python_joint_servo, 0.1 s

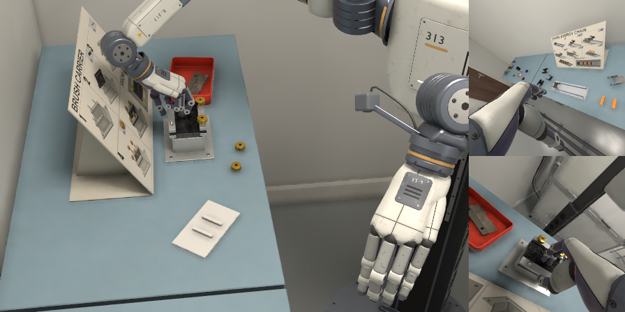R joints 76 102 -110 79 -64 93 23, 180 -624 953, -1 1 -100, -59 81 1, 28, tips 15 25 124, 24 68 126, 7 69 125, -10 41 63, -22 40 57. L joints 95 22 -66 87 60 -97 56, 630 68 1285, 0 0 -100, -100 0 0, 96, tips 15 12 123, 21 -106 124, 4 -106 125, -13 -107 122, -28 -104 102. Torso joints 807. Camera 1237 217 1998, -63 -40 -66, -52 85 -1
right.servo_j([1.334, 1.777, -1.919, 1.379, -1.110, 1.615, 0.405])
right.gripper.move(0.028)
right.move_thumb(0.015, 0.025, 0.124)
right.move_index(0.024, 0.068, 0.126)
right.move_middle(0.007, 0.069, 0.125)
right.move_ring(-0.010, 0.041, 0.063)
right.move_little(-0.022, 0.040, 0.057)
left.servo_j([1.650, 0.392, -1.158, 1.516, 1.039, -1.696, 0.981])
left.gripper.move(0.096)
left.move_thumb(0.015, 0.012, 0.123)
left.move_index(0.021, -0.106, 0.124)
left.move_middle(0.004, -0.106, 0.125)
left.move_ring(-0.013, -0.107, 0.122)
left.move_little(-0.028, -0.104, 0.102)
torso.move(0.807)

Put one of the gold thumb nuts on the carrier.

right.servo_j([1.339, 1.825, -1.860, 1.452, -1.114, 1.648, 0.485])
right.gripper.move(0.030)
right.move_index(0.023, 0.069, 0.126)
right.move_ring(-0.010, 0.041, 0.065)
right.move_little(-0.022, 0.040, 0.058)
left.servo_j([1.650, 0.393, -1.157, 1.518, 1.039, -1.696, 0.981])
